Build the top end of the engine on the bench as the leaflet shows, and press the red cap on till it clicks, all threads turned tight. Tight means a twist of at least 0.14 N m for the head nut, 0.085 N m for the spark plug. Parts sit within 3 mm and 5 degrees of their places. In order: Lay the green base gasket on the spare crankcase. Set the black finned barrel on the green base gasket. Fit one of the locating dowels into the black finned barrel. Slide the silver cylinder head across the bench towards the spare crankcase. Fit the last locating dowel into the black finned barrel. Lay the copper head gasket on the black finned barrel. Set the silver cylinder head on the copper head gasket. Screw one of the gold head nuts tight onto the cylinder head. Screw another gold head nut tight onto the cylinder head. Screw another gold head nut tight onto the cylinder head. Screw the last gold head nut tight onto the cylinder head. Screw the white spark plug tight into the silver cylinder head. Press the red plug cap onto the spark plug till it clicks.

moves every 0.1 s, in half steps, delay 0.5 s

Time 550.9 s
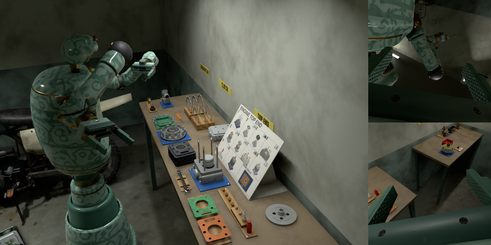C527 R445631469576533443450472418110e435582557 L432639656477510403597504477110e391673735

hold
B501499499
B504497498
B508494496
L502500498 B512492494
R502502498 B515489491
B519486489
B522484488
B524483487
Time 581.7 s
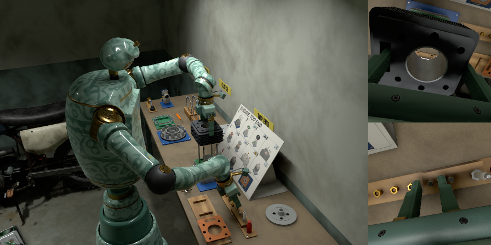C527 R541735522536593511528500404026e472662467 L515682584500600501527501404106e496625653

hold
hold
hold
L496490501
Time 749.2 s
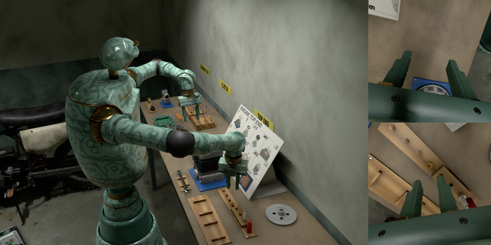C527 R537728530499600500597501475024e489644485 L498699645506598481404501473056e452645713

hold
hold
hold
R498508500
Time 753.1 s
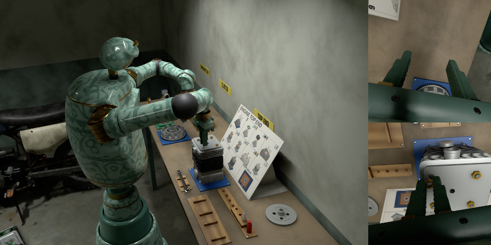C527 R510694574500600499455501589012e494617506 L498699645506598481404501474056e452645713

R502516498
R500512498
R498508498
hold
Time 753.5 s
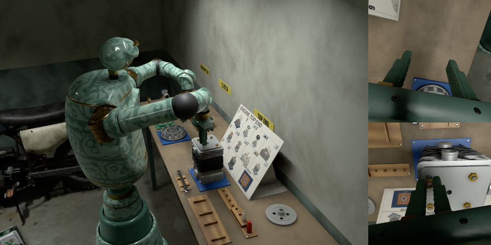C527 R509694574500600500454500589012e494617507 L498699645506598481404501474056e452645713

hold
R500504498498550500500
R500504498498600500500
R500504498500616500500
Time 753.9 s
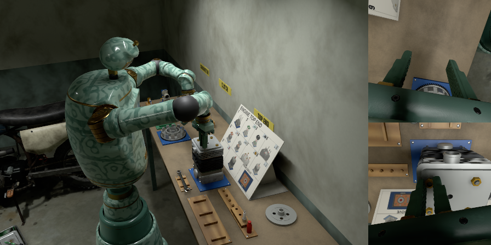C527 R510697574500600501451499587012e494619506 L498699645506598481404501473056e452645713

R500504498500618502500
R500504498500620502500
R500502498500620500500
R500502498500620500500
R500502498500620502500
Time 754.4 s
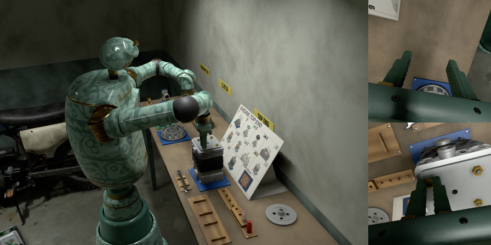C527 R510697574500600500485500599012e495620506 L498699645506598481404501473056e452645713

R500502498500620502500
R500502498498618500500
R500502498498618500500
R500502498500620500500
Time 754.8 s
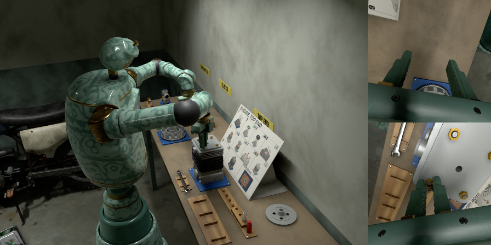C527 R510697574500600501568499573012e495623505 L498699645506598481404501474056e452645713

R500502498500620502500
R500502498500620502500
R500502498498620500500
R499502496498620500500
